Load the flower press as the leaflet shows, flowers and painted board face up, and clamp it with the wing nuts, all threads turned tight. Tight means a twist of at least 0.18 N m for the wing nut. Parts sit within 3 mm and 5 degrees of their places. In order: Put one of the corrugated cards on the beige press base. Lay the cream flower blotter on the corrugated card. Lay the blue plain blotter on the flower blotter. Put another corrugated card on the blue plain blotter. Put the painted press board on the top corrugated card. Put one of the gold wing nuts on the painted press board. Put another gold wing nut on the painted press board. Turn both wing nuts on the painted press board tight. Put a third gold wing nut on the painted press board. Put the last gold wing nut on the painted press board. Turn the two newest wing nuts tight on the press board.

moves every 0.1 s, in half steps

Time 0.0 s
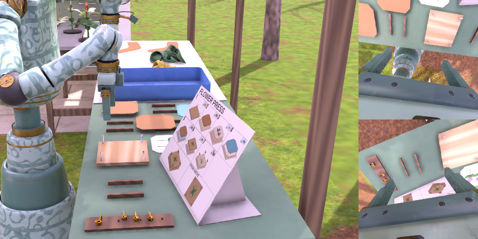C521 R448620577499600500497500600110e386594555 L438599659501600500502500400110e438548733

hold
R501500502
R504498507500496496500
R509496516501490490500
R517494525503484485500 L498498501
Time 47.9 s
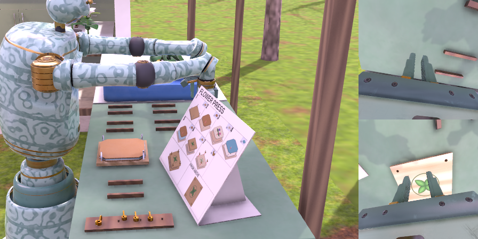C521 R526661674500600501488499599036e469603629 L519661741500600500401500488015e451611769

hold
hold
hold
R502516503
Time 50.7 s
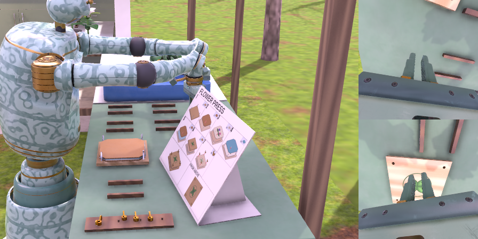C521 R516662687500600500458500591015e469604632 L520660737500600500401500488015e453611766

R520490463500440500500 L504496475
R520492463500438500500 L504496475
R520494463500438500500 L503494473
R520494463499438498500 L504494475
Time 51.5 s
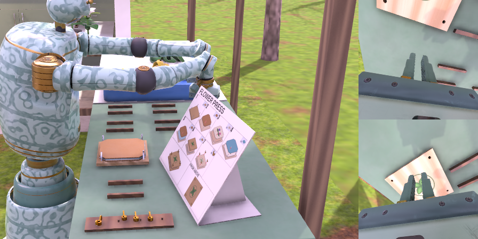C521 R525660672500600501402500522015e470607625 L522659726499600500401499488015e456609757

R519496466499440498500 L503498473
R516504472497450499500 L501504478
R512510481500466500500 L501512486
R506508490500484500500 L500510496
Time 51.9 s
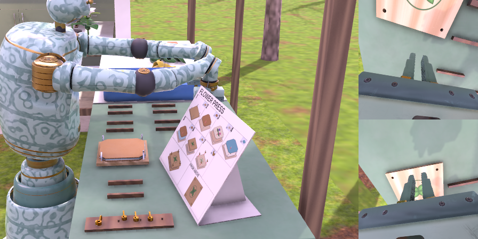C521 R528661666500600500401500489015e470609624 L522661722499600500401499488015e456610753

L499504498
R498498501499500498500
hold
R499500498500500500540 L500498496499502498540
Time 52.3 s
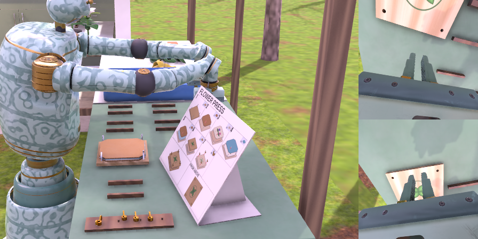C521 R528661666500600500401500489015e470609624 L522661722500600500401500488017e456610753

R498504489503504501540e502496483 L507500480497506499540
R496512481504508500540e501502469 L513506467496508498534
R498536480504508500521 L513530467496508498500
R498560489 L508556482
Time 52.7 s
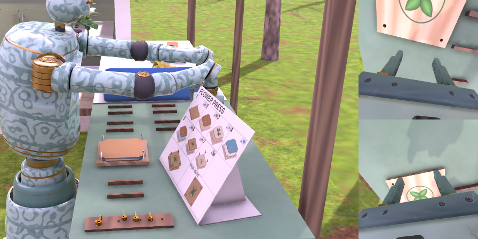C521 R528667663500600503400500493066e470610619 L524666716500600497400500494066e457611747

R499568498 L503568494500502500500
R500560500 L502560499
R498542501 L500542500
R498526504 L498526497
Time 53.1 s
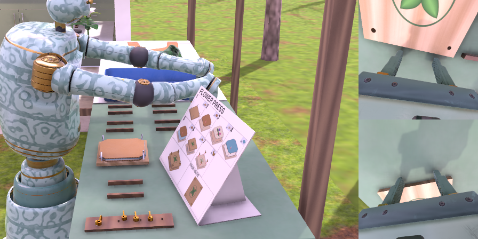C521 R528678663500600503400500493066e469617620 L525677715500600497400500494066e457617742

R499512510 L498512489
R499504514 L502502483
R497500518 L501498478
R497498518 L500498479
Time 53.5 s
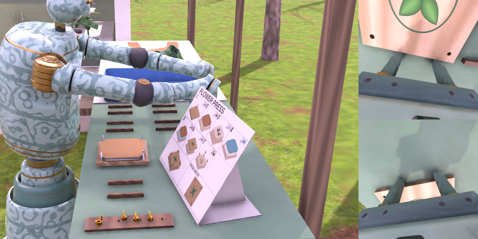C521 R528680665500600501400500493066e469618623 L525678713500600499400500494066e457617738

R497496518
R495492519 L498494480
R495474519 L498476480
R495452519 L498452480
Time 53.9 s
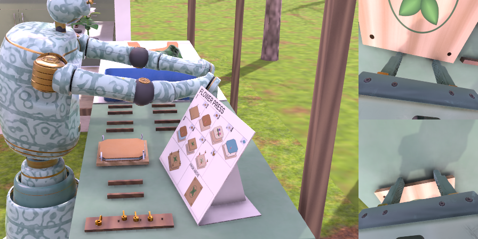C521 R529677665500600500400500493066e469617624 L525676713500600500400500494066e457616738

R493430520 L497430479
R490420519507500500500 L494420478
R481430518 L481432476e503474537
R465450516 L466454473
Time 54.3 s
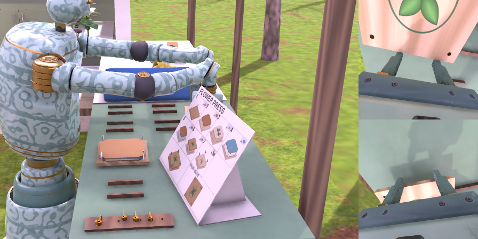C521 R526663664501600500400501493066e470611620 L523662713501600501400501494066e458610743

R451472508e498488445 L450476466
R438486497 L437488456
R422490481506498503500 L418492439492498502500
R407490468506496503500 L404492426492498502500
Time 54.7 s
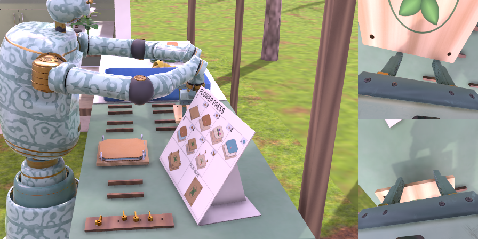C521 R513661658501600499400501492066e468610604 L510660707501600501400501492066e456611755

R403490461 L395490420492498502500
R402490460508496502500 L395490420492498502500
R409490463507496505500 L402492423492498502500
R415494469 L409494428492498502500
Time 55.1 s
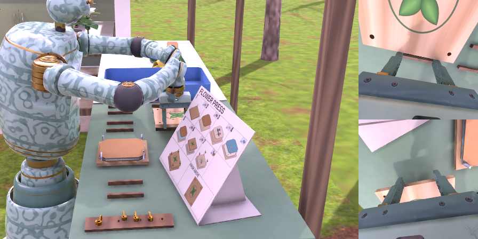C521 R495660646502600500401501489066e461609584 L490659694502600501401502490066e455609759

R436502482507498505500 L434502441
R460510498 L459510457
R478508510 L478508471
hold
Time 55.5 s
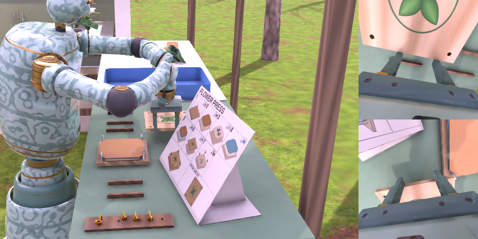C521 R489662642501600500401501488066e457610576 L483661690501600500401501489066e455609758

hold
hold
hold
B496497500
B489492500
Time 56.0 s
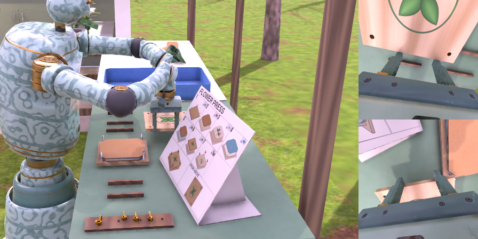C521 R488662641500600499401500488066e456610576 L482661689500600500401500489066e455609757

B481486500
B474480500
B468475500
B462471500
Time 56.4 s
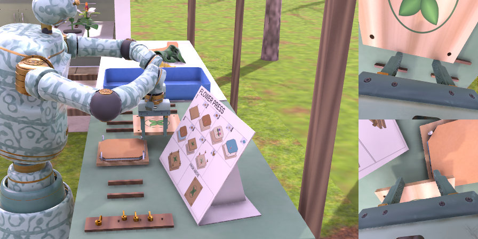C521 R476662630500600499401500488066e447609567 L471661679500600500401500489066e445609748

B459469500
B458468500
B458468500
B460470500
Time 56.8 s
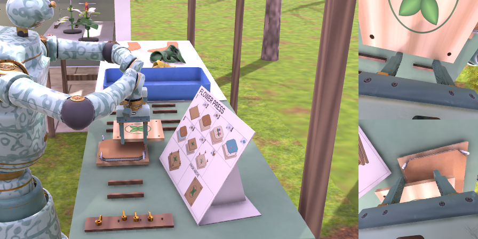C521 R460662614500600500401500488066e430609551 L454661663501600500401501489066e429609733

B463472500
B469476500
B476481500
B483487500
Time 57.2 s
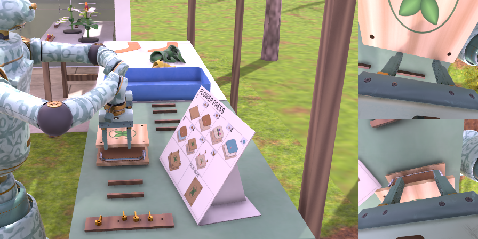C521 R448662604501600500401500488066e418610539 L443661652501600500401501489066e416609721

B492494500
hold
hold
hold
